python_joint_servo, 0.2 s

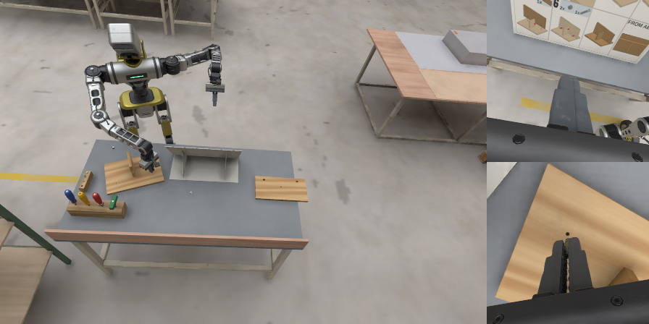R joints 76 6 -90 51 -100 80 5, 554 -50 62, 0 0 -100, 64 -77 0, 5. L joints 86 106 -68 124 -79 69 0, 366 396 309, 54 -20 -82, -34 -94 0, 0. Torso joints 421. Base. Camera 1583 -11 1437, -53 29 -79, 36 93 10
right.servo_j([1.328, 0.112, -1.568, 0.882, -1.746, 1.397, 0.095])
right.gripper.move(0.005)
left.servo_j([1.495, 1.855, -1.187, 2.173, -1.372, 1.200, -0.003])
left.gripper.move(0.000)
torso.move(0.421)
base.move(0.000, 0.000, 0.000)

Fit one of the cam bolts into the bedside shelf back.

right.servo_j([1.314, 0.105, -1.572, 0.865, -1.751, 1.382, 0.087])
right.gripper.move(0.000)
